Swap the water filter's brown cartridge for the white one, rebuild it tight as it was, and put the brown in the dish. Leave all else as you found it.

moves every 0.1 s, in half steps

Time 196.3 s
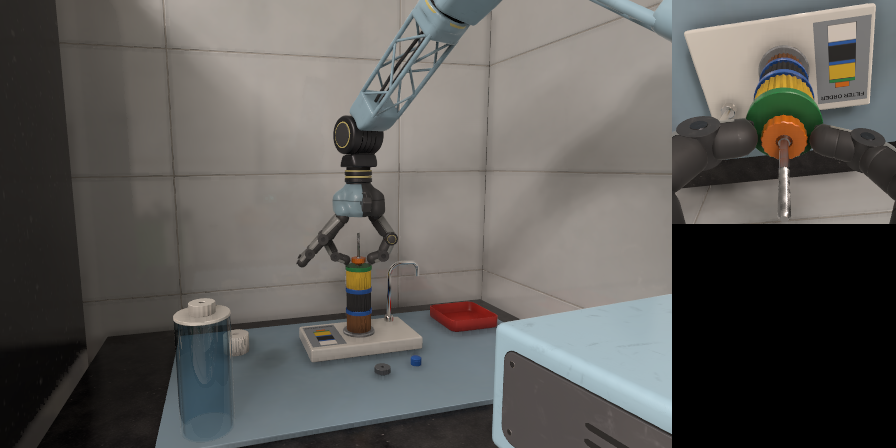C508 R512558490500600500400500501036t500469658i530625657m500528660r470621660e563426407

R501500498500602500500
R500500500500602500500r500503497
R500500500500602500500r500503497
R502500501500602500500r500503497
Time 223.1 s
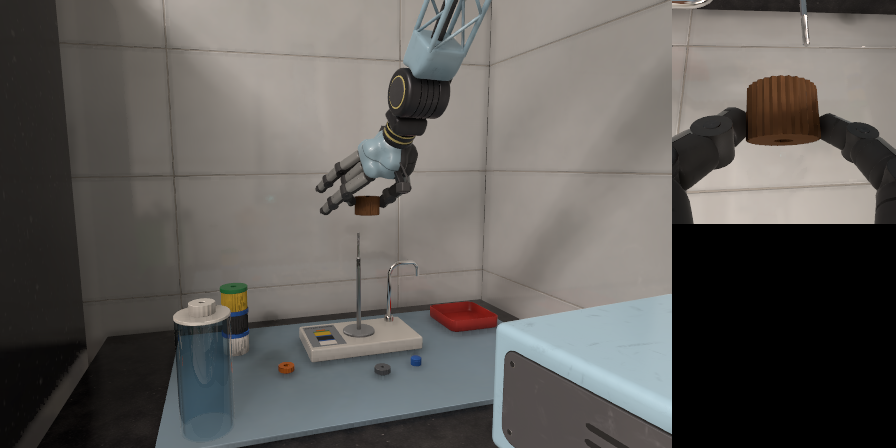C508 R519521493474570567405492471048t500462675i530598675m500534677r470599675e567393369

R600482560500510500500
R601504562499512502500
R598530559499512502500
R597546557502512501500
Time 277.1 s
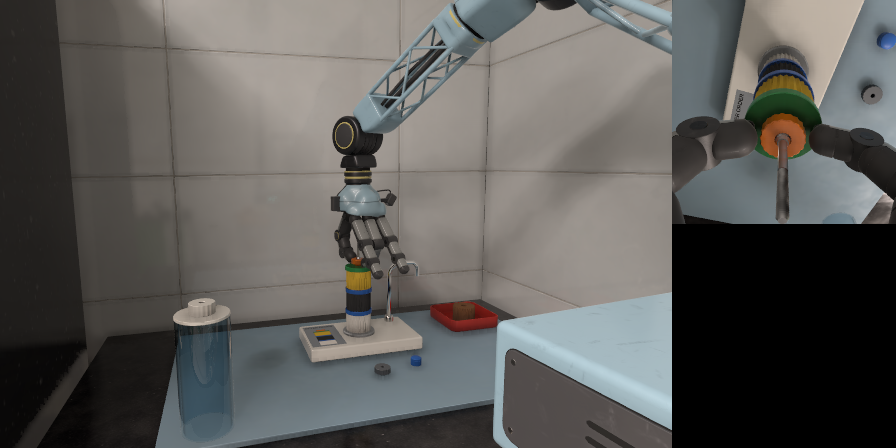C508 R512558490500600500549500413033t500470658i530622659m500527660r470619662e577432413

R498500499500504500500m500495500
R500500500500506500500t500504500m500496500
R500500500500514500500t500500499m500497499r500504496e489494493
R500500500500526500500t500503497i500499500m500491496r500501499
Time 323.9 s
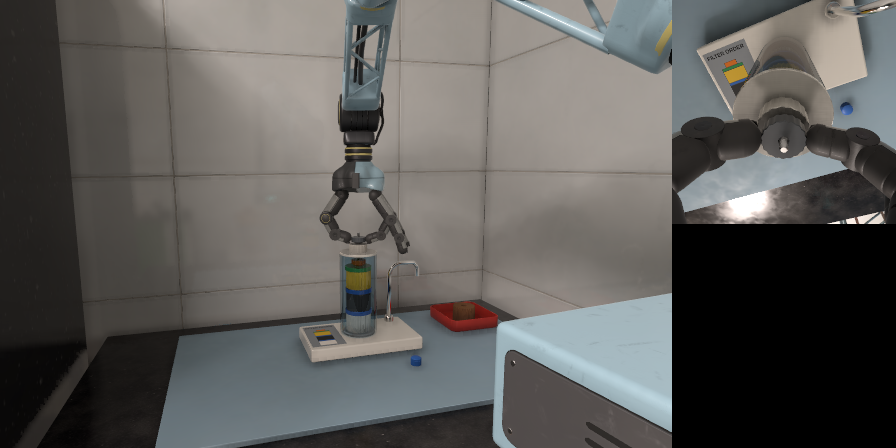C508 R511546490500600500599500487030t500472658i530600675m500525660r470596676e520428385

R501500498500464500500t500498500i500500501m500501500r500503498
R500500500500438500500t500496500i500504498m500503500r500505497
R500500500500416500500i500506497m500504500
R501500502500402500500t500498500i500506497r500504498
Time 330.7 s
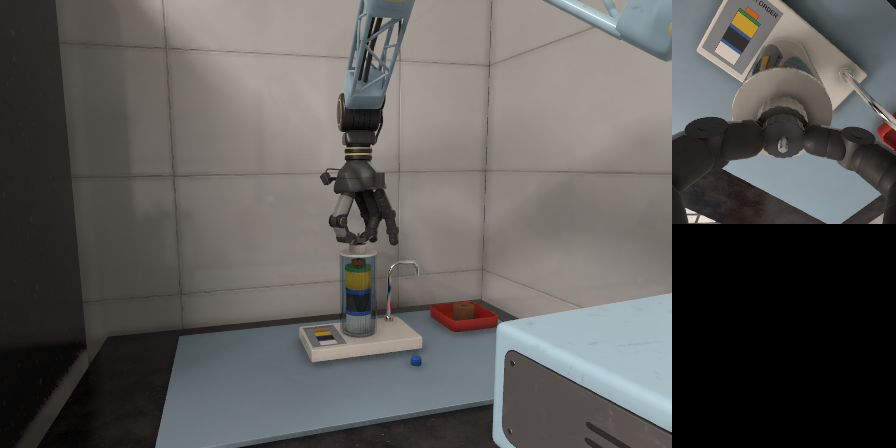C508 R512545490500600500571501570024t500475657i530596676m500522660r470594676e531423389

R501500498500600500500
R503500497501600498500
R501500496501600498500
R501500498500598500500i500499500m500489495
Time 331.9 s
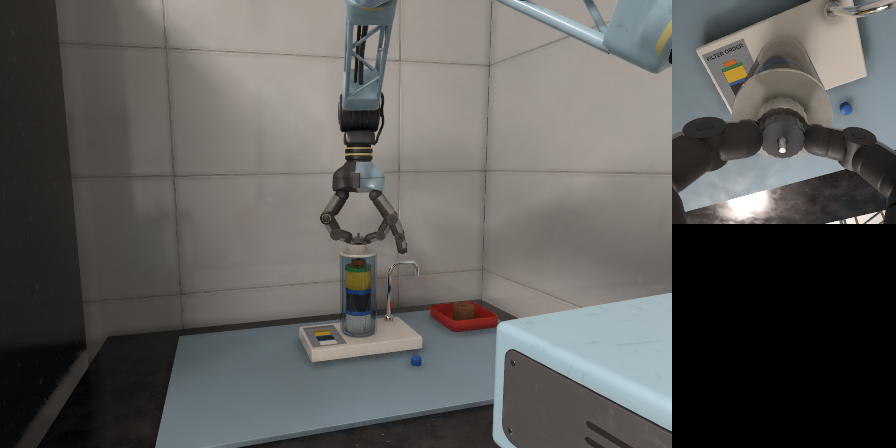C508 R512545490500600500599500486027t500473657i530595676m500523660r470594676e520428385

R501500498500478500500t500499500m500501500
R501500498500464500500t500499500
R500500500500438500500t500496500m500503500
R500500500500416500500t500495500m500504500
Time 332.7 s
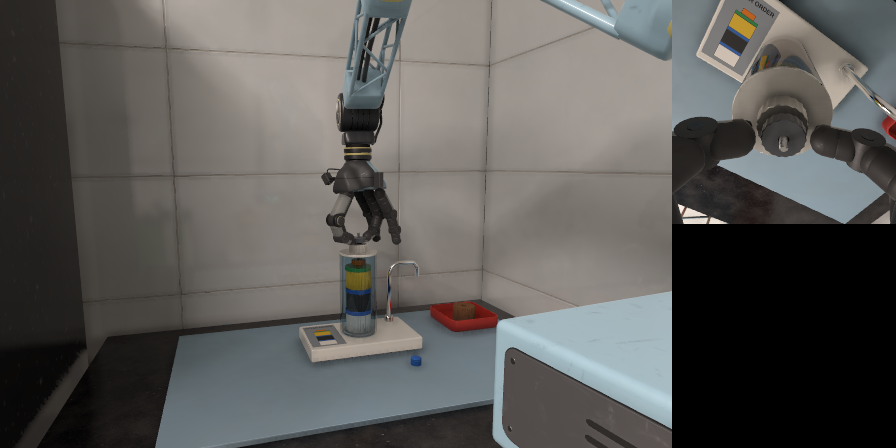C508 R511545490501600500563500578037t500468658i530602673m500529660r470602673e529423388

R500500500499398502500i500522486r500517490
R502498501499398502500t500501500i500516489r500514490
R502498501500398500500i500511492r500512491
R500500500500398500500i500506495
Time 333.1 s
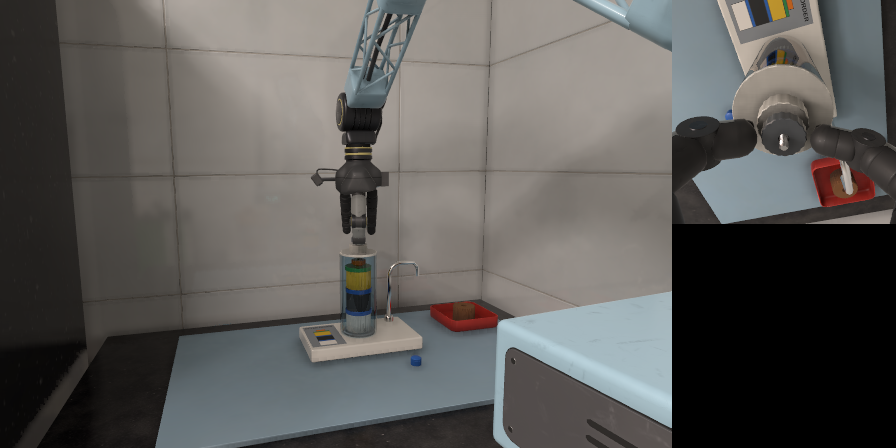C508 R512545490500600500496500600036t500469657i530623659m500529660r470621660e537421391

R499500502500398500500i500503497r500506495
R502500501500398500500
R502498501500398500500i500503497
R500500500500398500500
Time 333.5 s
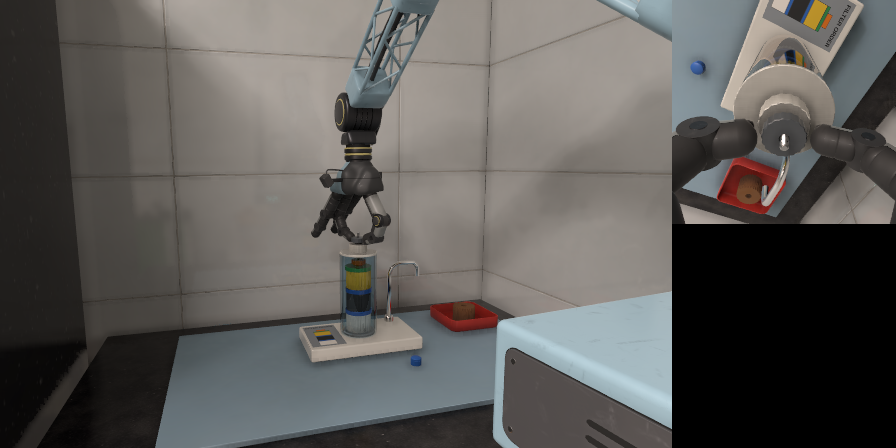C508 R512545490501600500432500573036t500469658i530621660m500529660r470624657e545420395

R500500500500400500500e532500513
R501500498500400500500
R501498498500398500500i500504496
R500498500498398499500
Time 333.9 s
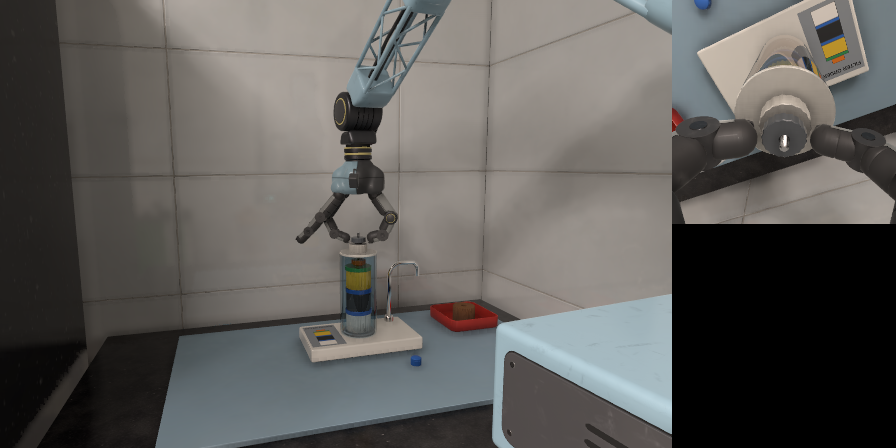C508 R512545490500600501401500510036t500469658i530622660m500529660r470625657e552419397

R500500500498398499500
R500502500500398500500
R500500500499398502500
R502500501499400502500
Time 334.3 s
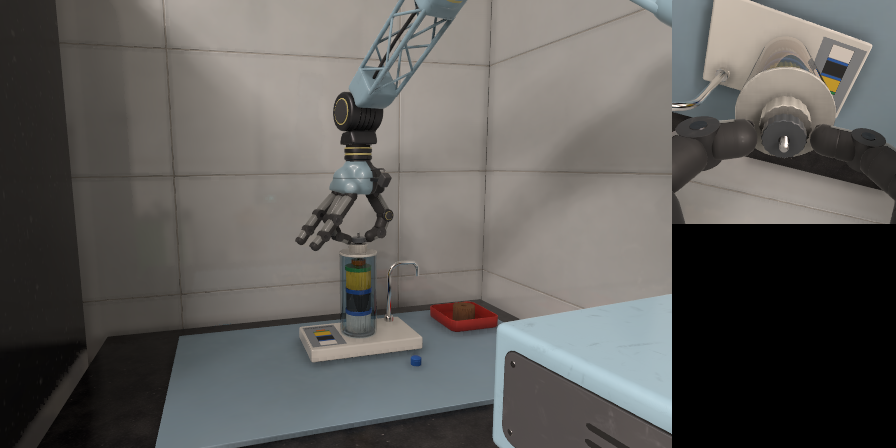C508 R512545490500600500418500443036t500469658i530622660m500529660r470625657e560420401

R500500500500400500500
R498500499500400500500
R498498499500426500500
R502500501500464500500
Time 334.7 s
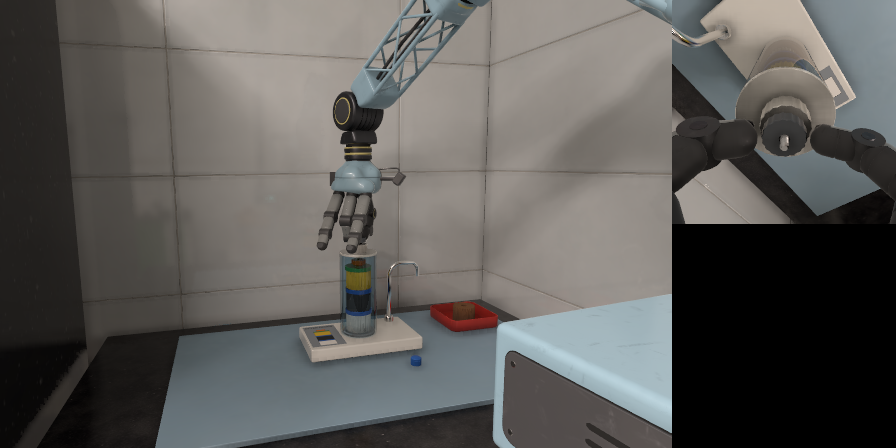C508 R512545490500600500464500407036t500469658i530622660m500529660r470625657e567422404

hold
hold
hold
R500500500500502500500t500502500i500503497m500498500
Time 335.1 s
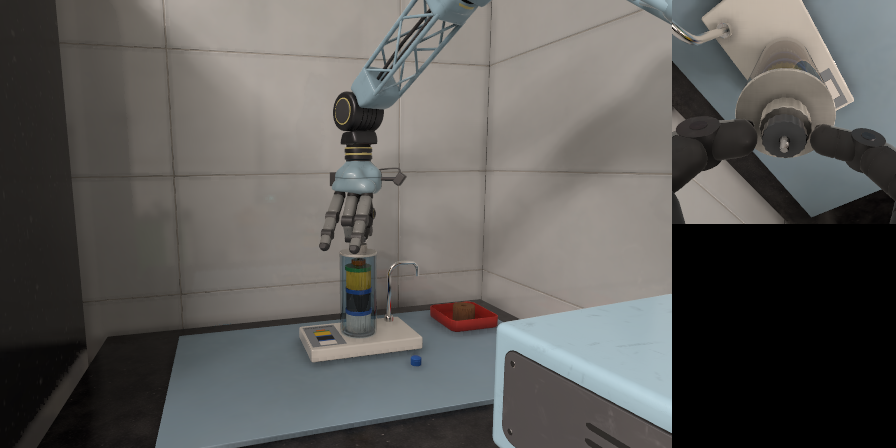C508 R512545490500600500465500406036t500469658i530622660m500529660r470625657e567422404

R498500499500504500500t500506500m500494500
R498500499500506500500t500509500m500491500
R500500500500510500500t500501500m500497499
R502500501500520500500t500508496i500501499m500486493r500495504
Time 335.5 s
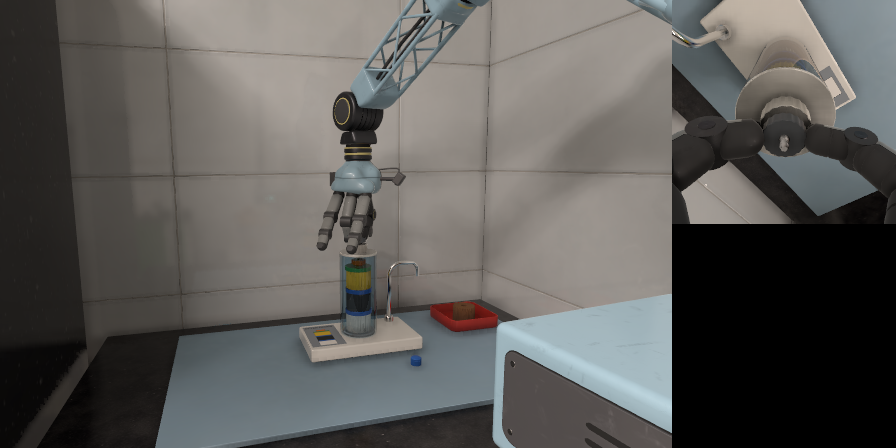C508 R512545490500600500460500409027t500474658i530621660m500524660r470625657e567422404

R500500500500536500500t500515491i500498502m500473483r500493506
R500500500500562500500t500522487i500494505m500466477r500493506
R502498501500584500500t500520488i500493506r500492506e465492484
R502498501500596500500t500522488i500492506m500466478r500492506
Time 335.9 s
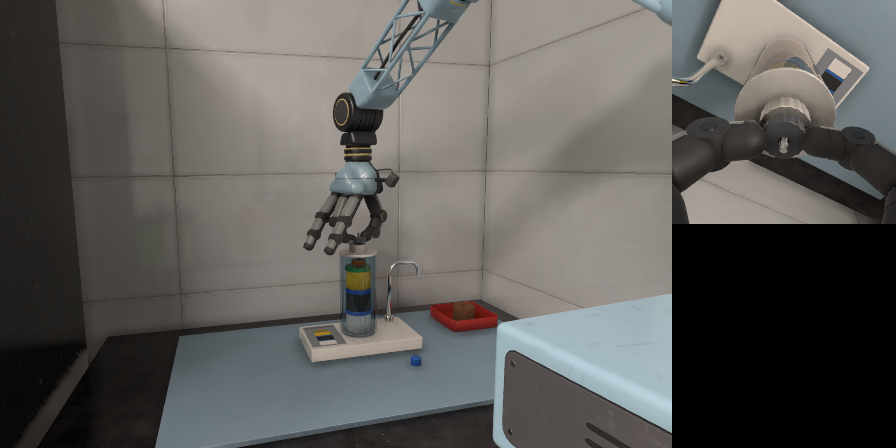C508 R512546490500600500423500436022t500476656i530614666m500522658r470616664e563421402

R502498501500600500500i500494504r500492506
R502498501500600500500i500495504r500492505
R502498501500602500500i500495503r500492505
R500498500500602500500i500495503r500492505
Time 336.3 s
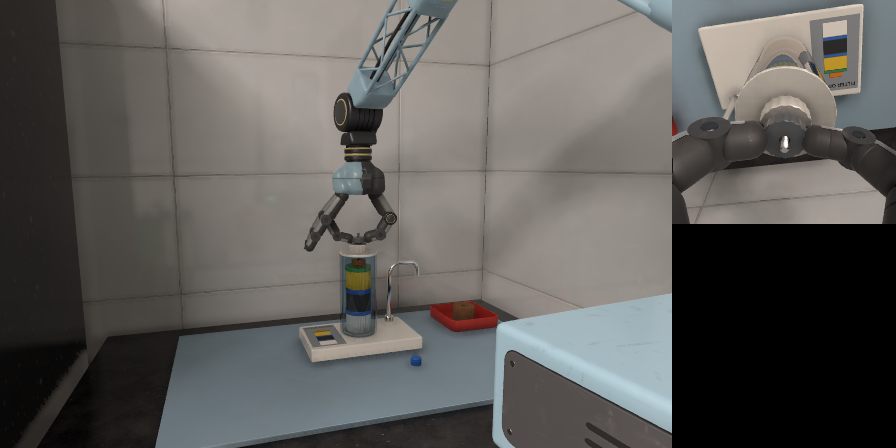C508 R512546490500600500400500501022t500476656i530607670m500522659r470606670e555420399

R500498500500604500500r500492505
R502498501500604500500i500496502r500492504
R502498501500604500500
R502498501500604500500i500496502
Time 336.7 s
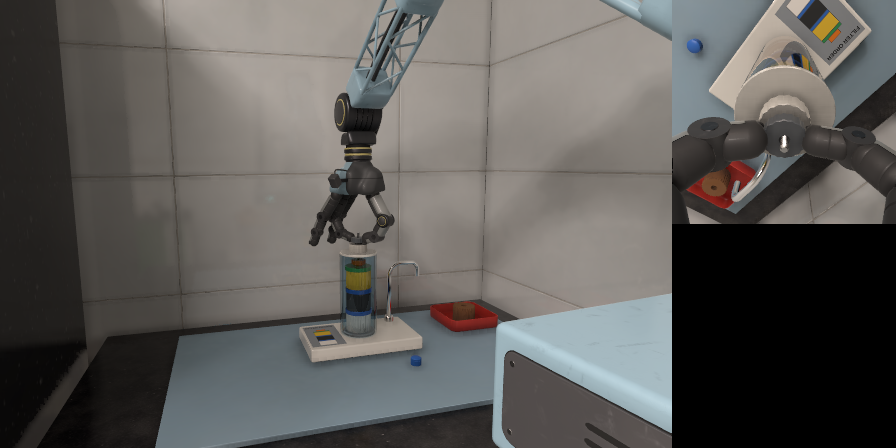C508 R512546490500600500426500567022t500476656i530603673m500522659r470597675e548420396

R502498501500602500500i500496502r500497501
R502498501500600500500e457504482
R500498500500598500500i500496502
R500498500500598500500
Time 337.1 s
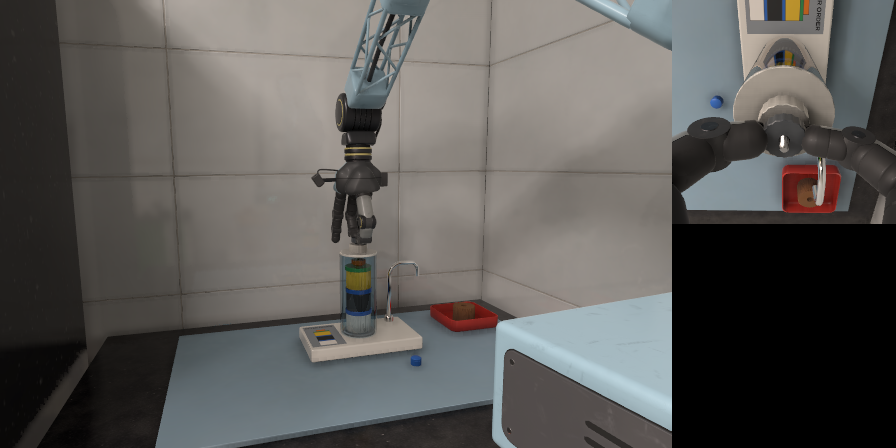C508 R512546490500600499487501599022t500476656i530599675m500522659r470595676e540421393

R500500500502600501500
R502500501502600499500
R502498501501598498500
R502500501500588500500i500498500m500465477
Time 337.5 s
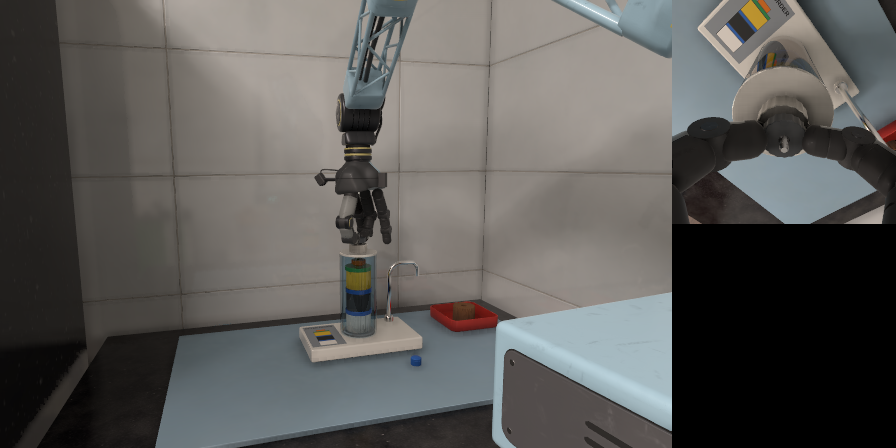C508 R512546490500600500553500585022t500476656i530598675m500522659r470595676e532423390

R502498501500576500500
R502498501500566500500
R500500500500560500500i500499501
R502500499500554500500
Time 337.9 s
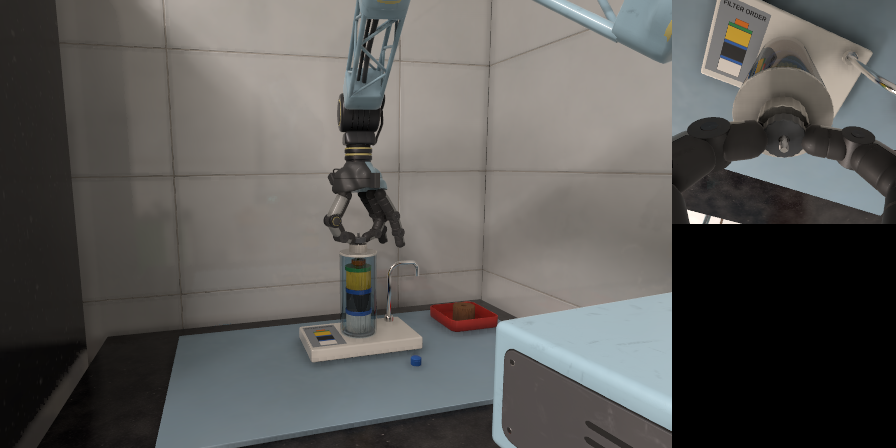C508 R512546490500600500585501553022t500476657i530596676m500522659r470595676e528424388

R502500499501548498500
R502500501501540498500
R502498499500536500500
R502498499500532500500
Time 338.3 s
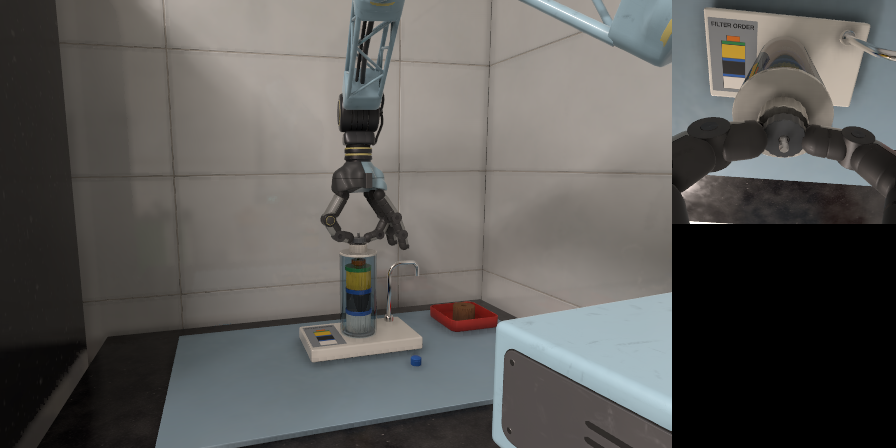C508 R512546490500600500596500527022t500476657i530595677m500522659r470595676e525425387

R502500499500532500500
R502500499500530500500
R502500499500532500500
R502500499501532498500
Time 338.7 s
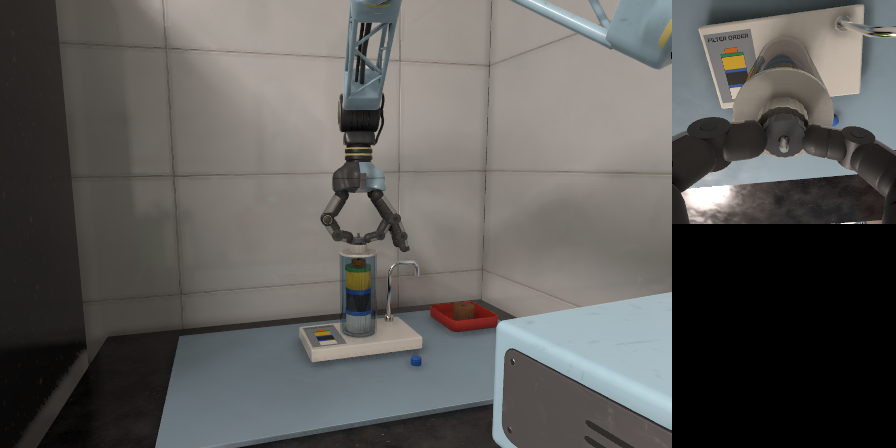C508 R511546490500600500600500506022t500476657i530595677m500522659r470595676e523426386

R502500499501532498500
R502500499500524500500
R502500499500516500500
R502500499500512500500e490506497
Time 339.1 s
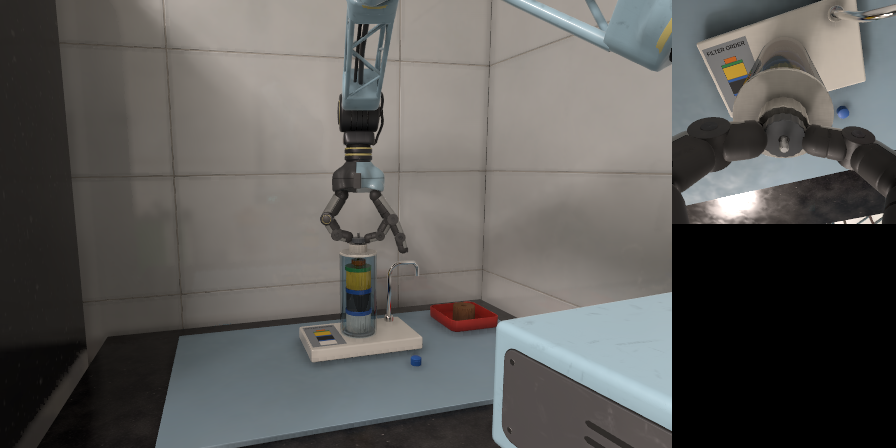C508 R511546490500600500600500491022t500476657i530595677m500522659r470595676e521427385

R502500499500512500500
R502500499500512500500
R502500499498512499500
R502500499498512499500
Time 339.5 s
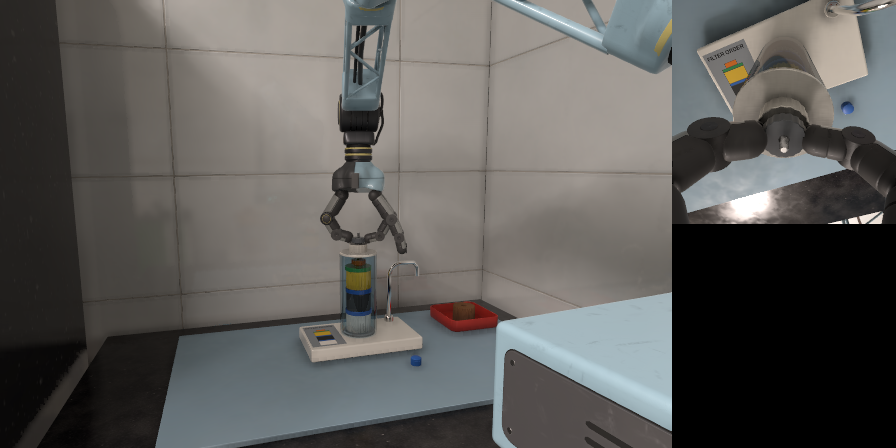C508 R511546490500600500599500484022t500476656i530595677m500522659r470595676e520428385

R502500499500512500500
R502500499500512500500
R502500499500512500500
R502500499500512500500
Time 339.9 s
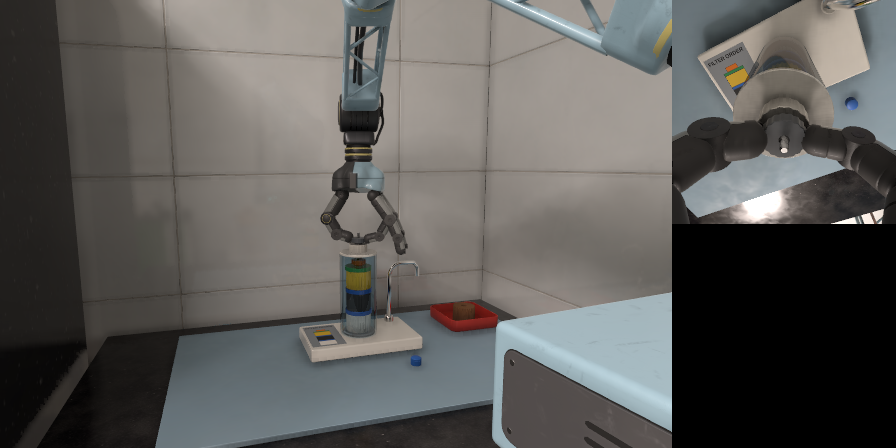C508 R511546490499600500597501477022t500476656i530595677m500522659r470595676e519429385

R502500499501512498500
R500500500500500500500
hold
hold
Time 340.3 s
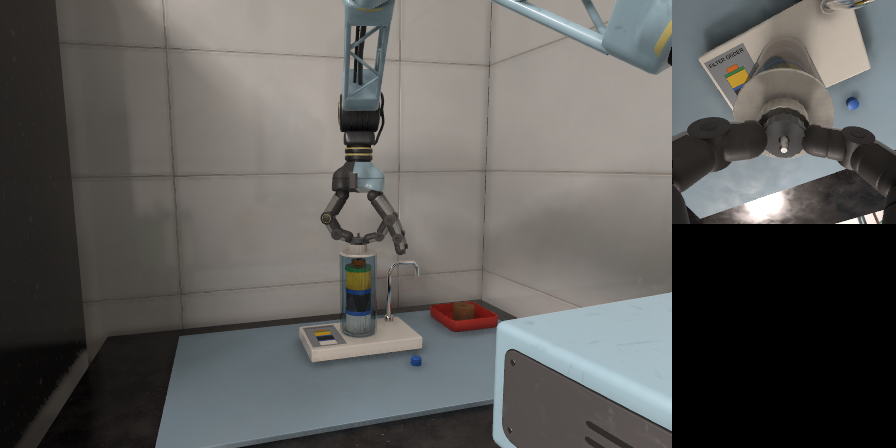C508 R511546490499600500597501476022t500476656i530595677m500522659r470595676e519428385

hold
hold
R502498499500500500500t500519490m500468480
R502498501500498500500t500509496m500484493
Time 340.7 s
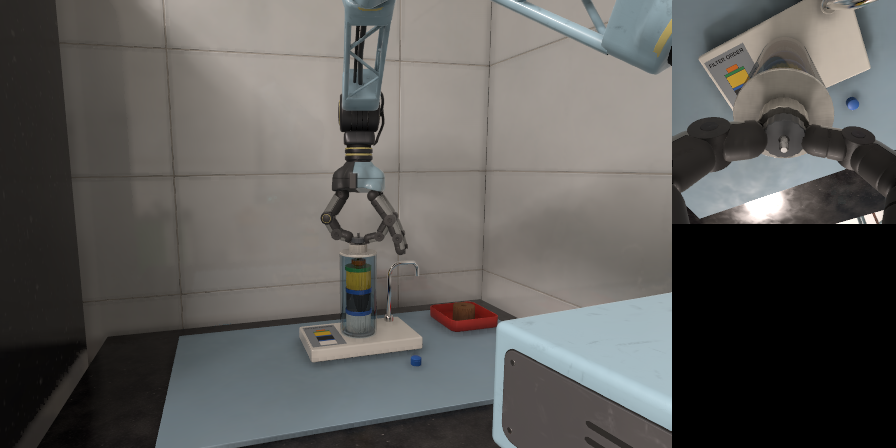C508 R511546490499600500597501477022t500476657i530595677m500522659r470595676e519428384

Rt500500499m500499500
R500500500t500499500m500499500
Rm500500499
Rt500500499m500500499
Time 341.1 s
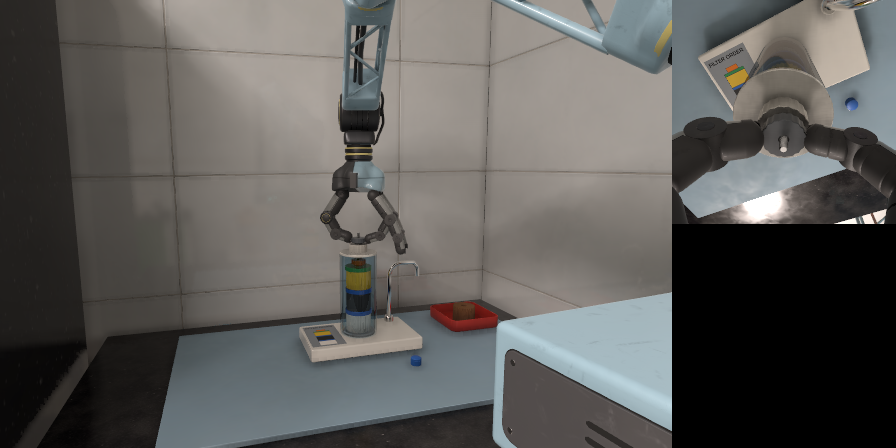C508 R512545490499600500597501477026t500474657i530595677m500524660r470595676e519428384

Rt500499499m500501499
R500498500t500495500i500505497m500505500r500505497
R500482500t500492501i500517491m500507500r500516492
R502464499i500523486r500517491
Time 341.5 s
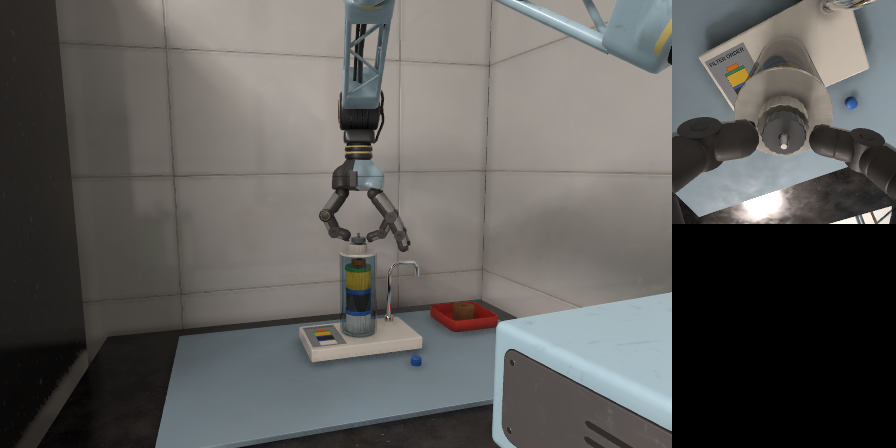C508 R511544490499600500597501477037t500469657i530605672m500529660r470605671e519428384

R505440497t500496501i500521486m500503500r500520487
R511430490500498500500t500499500i500511491r500514490
R531436475500494500500i500508493r500512491
R554456459500488500500t500501500i500505495
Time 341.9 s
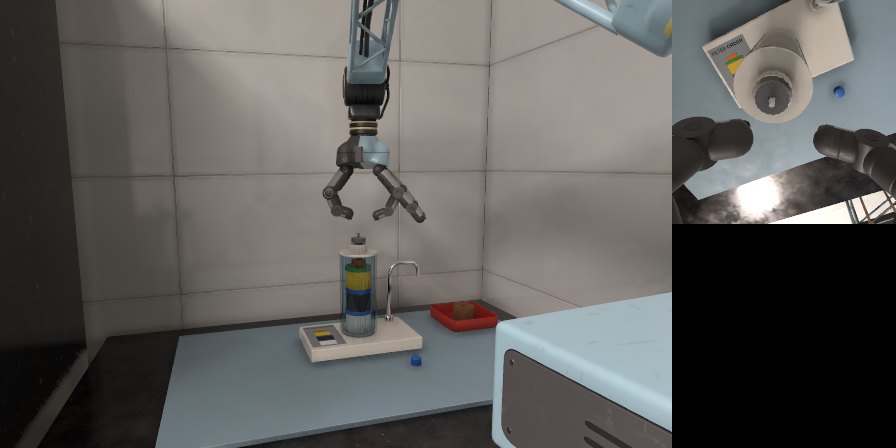C508 R514532488499600501598501479041t500467657i530620661m500531660r470622660e523421380

R570492446498482499500r500503497
R574526441498478499500i500503498
R568562446498476499500
R562584452501474498500r500504496
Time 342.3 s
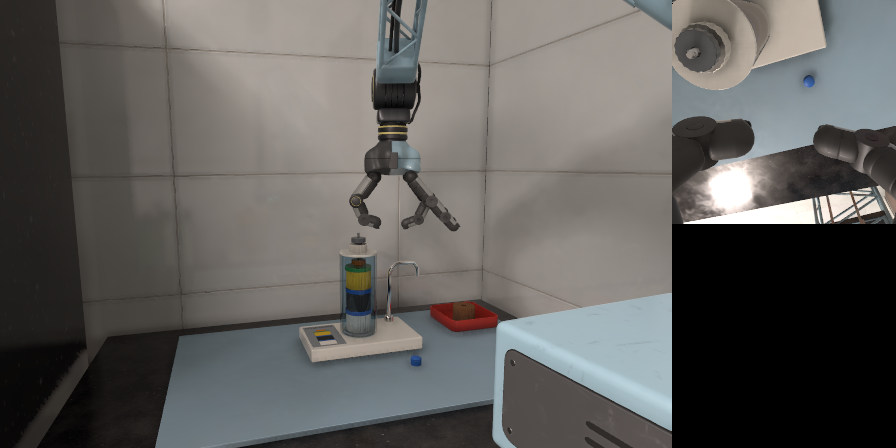C508 R530538476499600500600501495040t500467657i530626656m500531660r470621660e530412375

R552600460499474498500
R542608466499472498500e503518528
R535612470500472500500e503528536
R529612475500472500500e506532541
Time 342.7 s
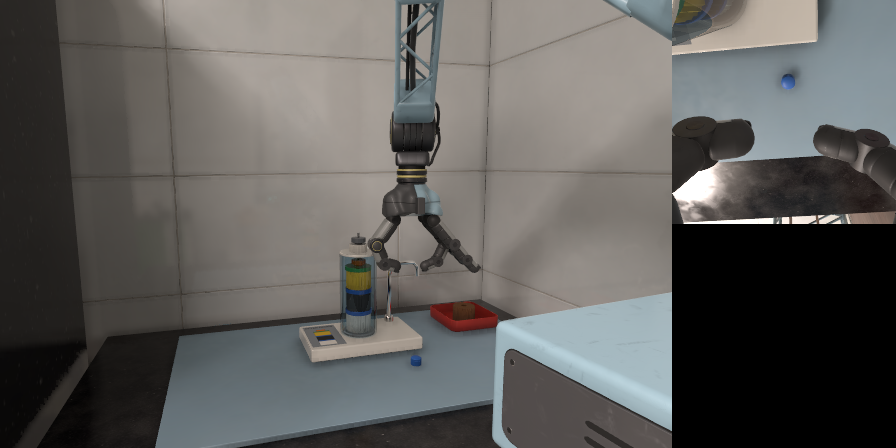C508 R537557470500600500599500512040t500467657i530625657m500531660r470622660e531415380

R525614478500472500500e508538548
R516616479500472500500
R507616481502476501500
R500608485502484501500
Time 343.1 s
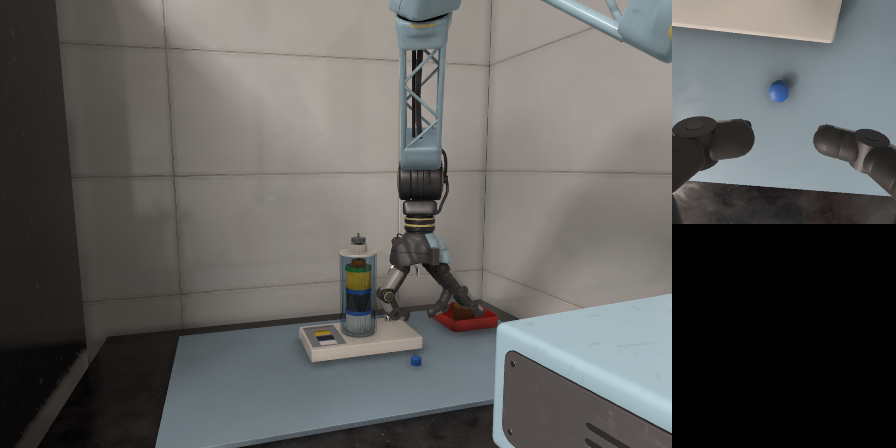C508 R541583465500600500595500533040t500467657i530625657m500531660r470622660e533423390

R496584491500492500500
R495556495500496500500
R497526497
hold
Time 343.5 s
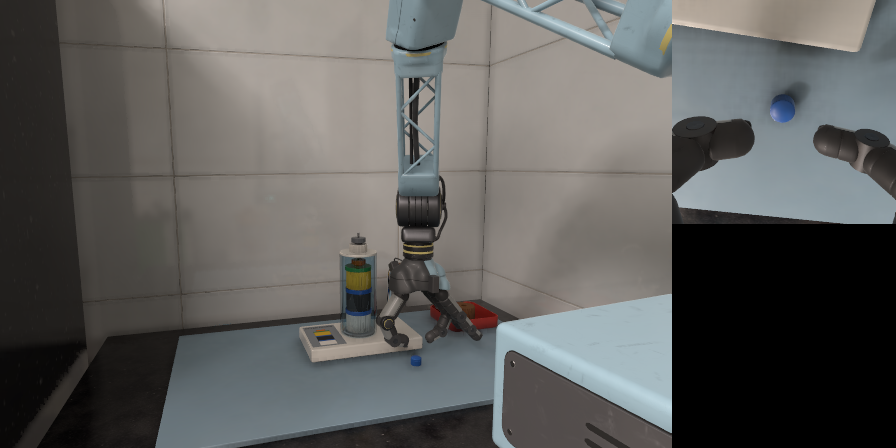C508 R540593464500600500594500535040t500467657i530625657m500531660r470622660e532431396

hold
hold
R498520499t500504501m500497501r500503497
R498540499t500507501m500494501
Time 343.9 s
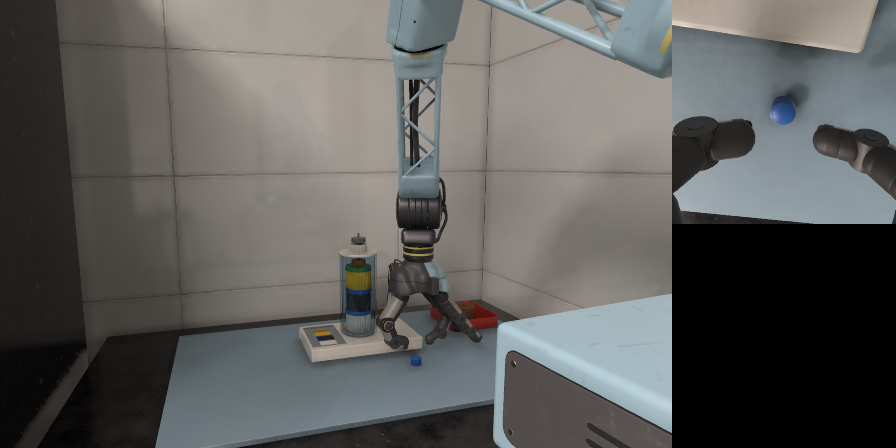C508 R540596464500600500594500535038t500469658i530625657m500530660r470621660e532431397

R500554500t500510500m500490500
R499546502t500511500m500489500
R502528499t500498499m500499499
R500510500t500499499i500497502m500497498r500502498
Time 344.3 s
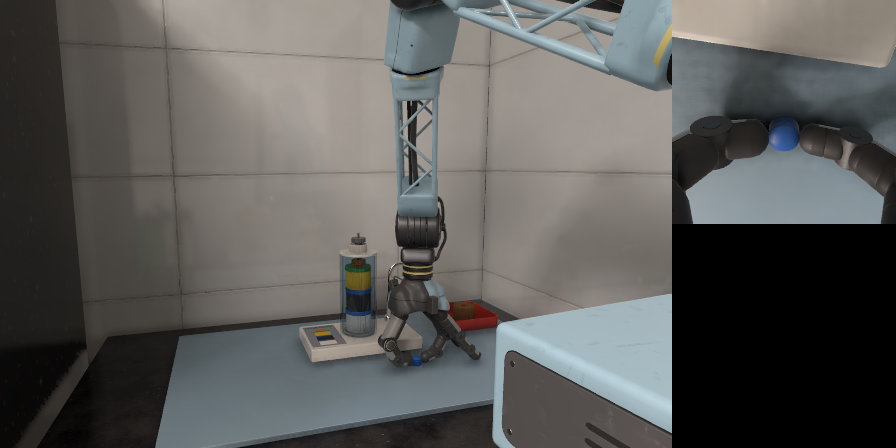C508 R540603464500600499594500535022t500476658i530625657m500521660r470621660e532437401

Rt500496499i500499500m500498499r500504497
Rt500500499i500499501m500494499r500502498
Rt500501500i500502498m500500501r500504496
Rt500505500m500498501
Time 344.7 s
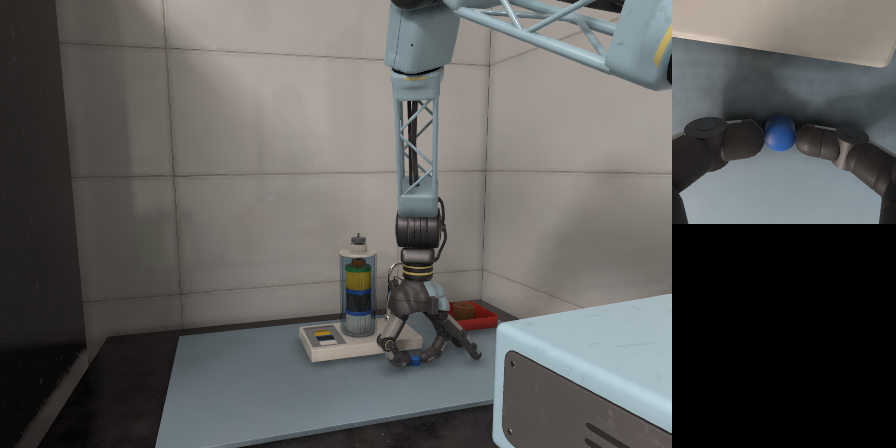C508 R540603464500600500594500535021t500475657i530624658m500518659r470623658e532437401

R500500500t500505501
Rt500505501
R500496500t500500499i500504496m500498499r500500501
R500490500t500501498i500502499m500494497r500495505
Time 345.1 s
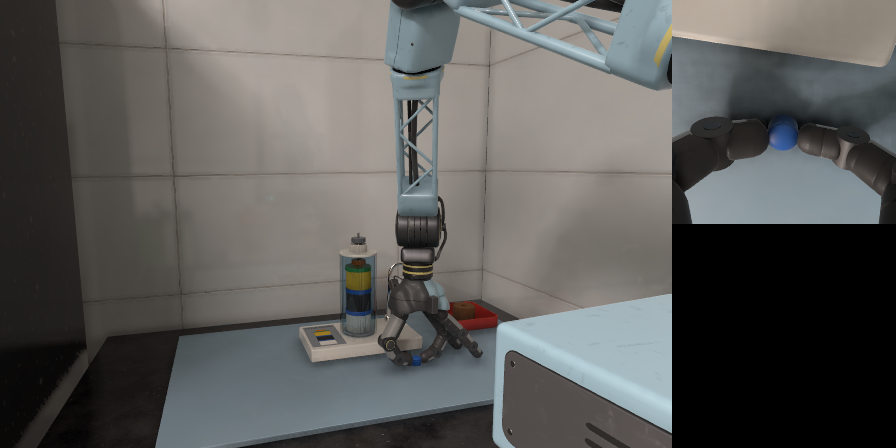C508 R540603464500600500594500535018t500478658i530619662m500519660r470625657e532437401

R500480500t500502498i500497503m500493496r500493506
R500470500i500493505r500491507
R500476500t500504499i500492506m500494498r500491507
R502488501i500492506r500492506
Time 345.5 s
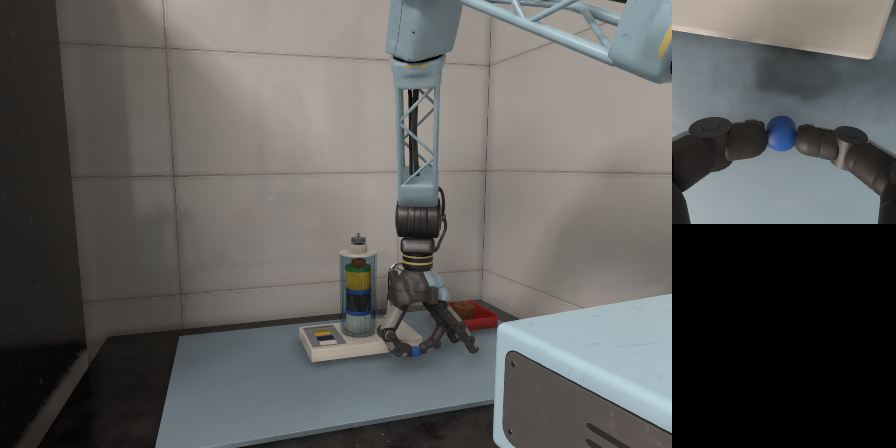C508 R539598464500600500594500535017t500477657i530613666m500517659r470615665e532434399

Ri500492505r500492505
Rt500504498i500493505m500493497r500492505
Rr500492505
R500492500t500505498i500496502r500492505
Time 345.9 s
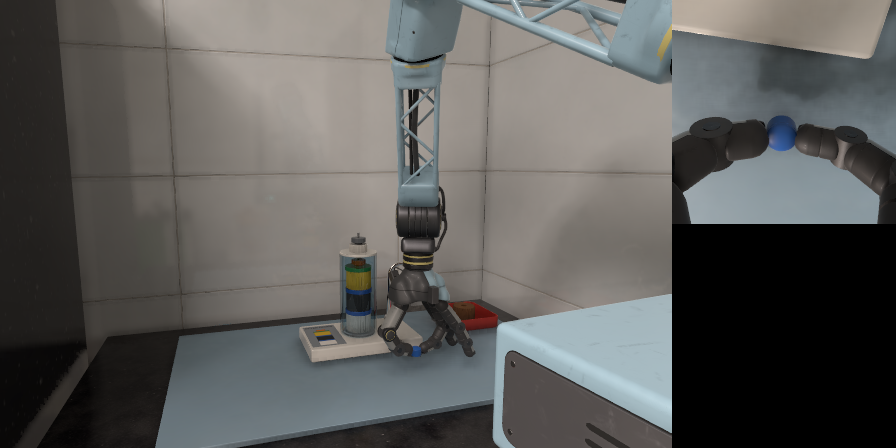C508 R540598464500600500594500535017t500477657i530606671m500517660r470605672e532434399

R500474500i500501499r500493504
R504444499500498500500r500496502
R511414499500492500500i500498501
R515392500500484500500r500498501
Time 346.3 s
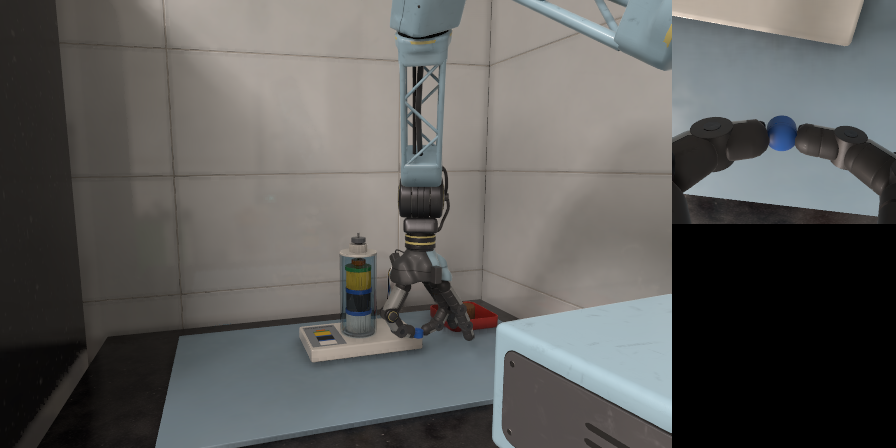C508 R541586464500600500592500538016t500478657i530605672m500517660r470599675e533427394

R515382506500474500500
R506380510500466500500i500497502r500498501
R493382517501460498500
R480384522499458498500
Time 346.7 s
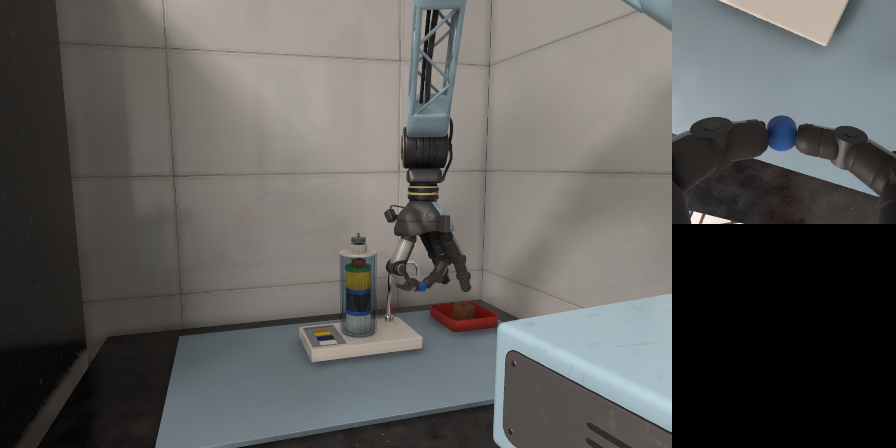C508 R541562466500600501581499559016t500478657i530601674m500517660r470598675e540413384

R472384526498454499500i500500499m500492496r500499500
R467388531498454499500
R462390533500452500500
R453398537500454500500i500496502r500498501e506484485
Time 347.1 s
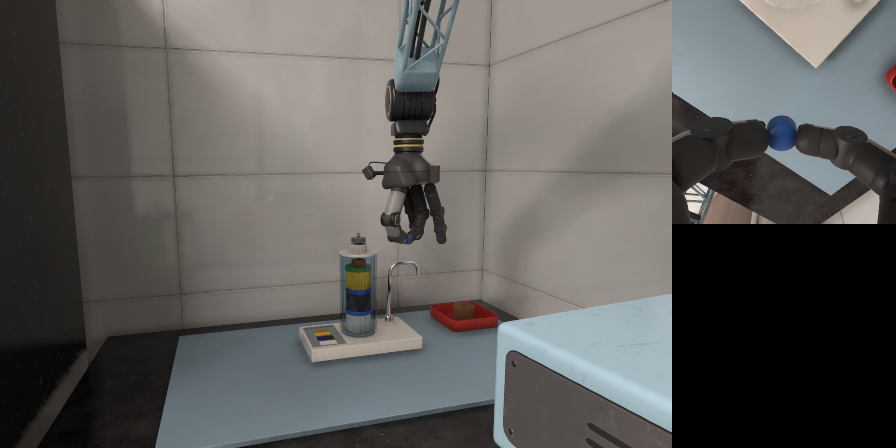C508 R534539472500600501557499582016t500478657i530601673m500517660r470597676e544405377

R445404543498456499500i500494503
R437420551498460499500
R426444559500462500500
R426478561500466500500
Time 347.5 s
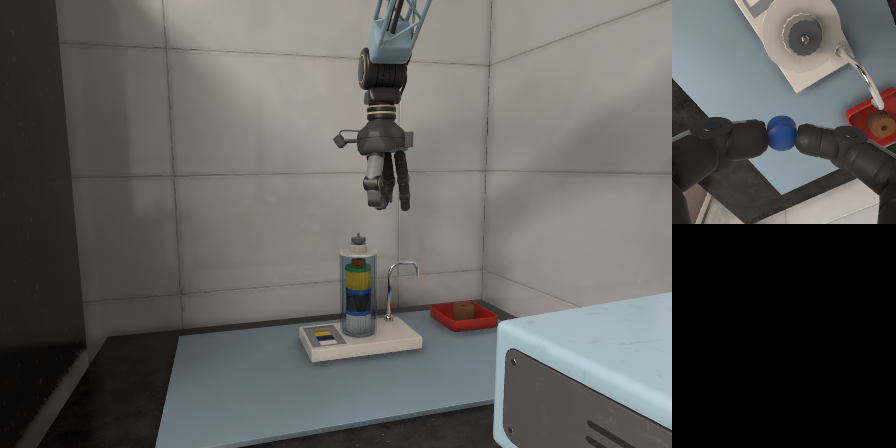C508 R521525483500600500532499595016t500478657i530596676m500517660r470595677e543406378

R429514556500472500500
R446538541499482502500
R469546523499490502500
R489534510
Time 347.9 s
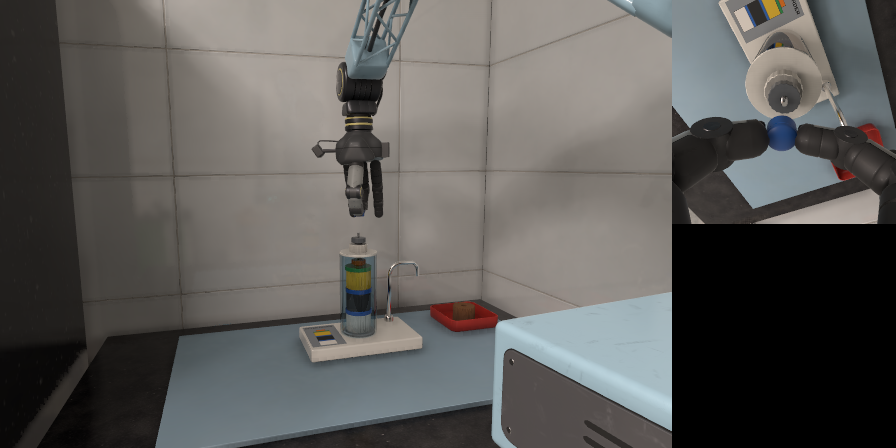C508 R512530490501600499521500598016t500478657i530595676m500517660r470595677e539416387

R498518501
hold
hold
hold
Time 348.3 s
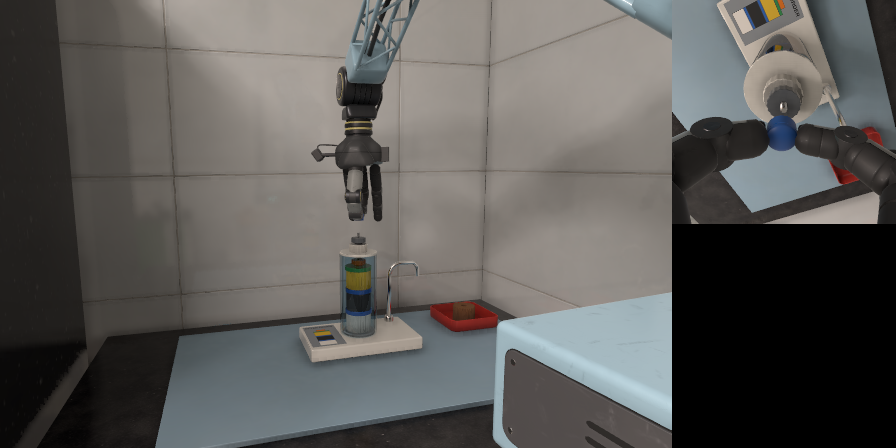C508 R512532490500600500521500598016t500478657i530595676m500517660r470595677e539417388

R502502501
R500506500
R500510500
R500512500
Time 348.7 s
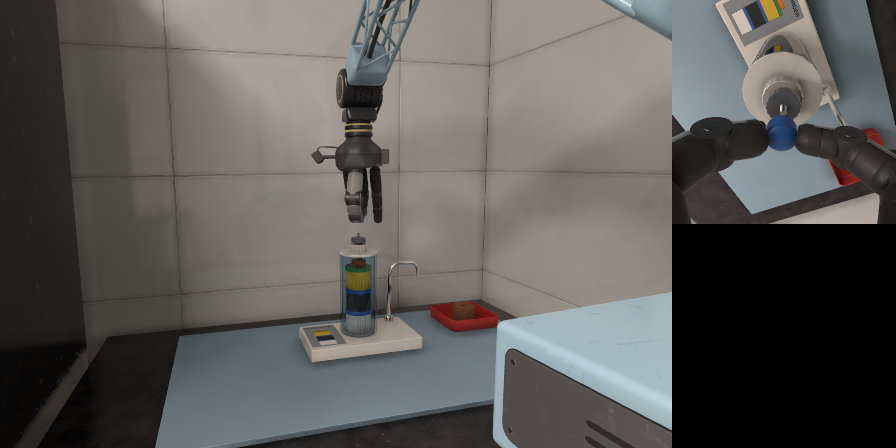C508 R512534490500600500521500598016t500478657i530595676m500517660r470595677e538417388

R500512500
R500512500
R500512500
R500512500
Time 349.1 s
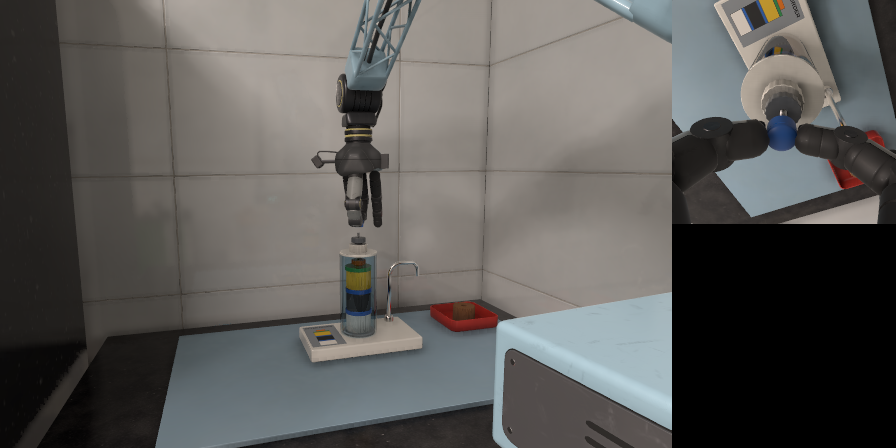C508 R512536490500600500521500598016t500478657i530595676m500517660r470595677e538418389

R502512501
R502512501
R500512500
R500512500
